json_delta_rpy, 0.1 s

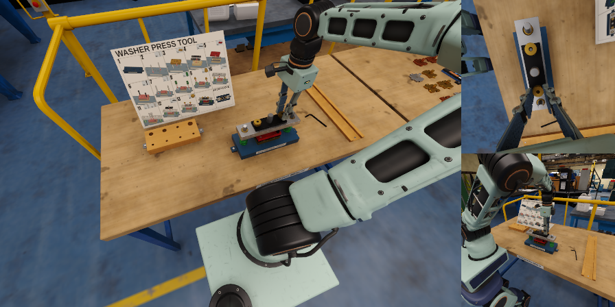R 367 -224 152, 0 0 -100, 100 10 0, 25. Base. Camera -15 111 626, 50 -18 -85, -34 -94 0

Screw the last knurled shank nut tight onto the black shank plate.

{"arm": {"rotation": {"roll": 0.0, "pitch": 0.0, "yaw": -11.7}, "grip": 0.12}}
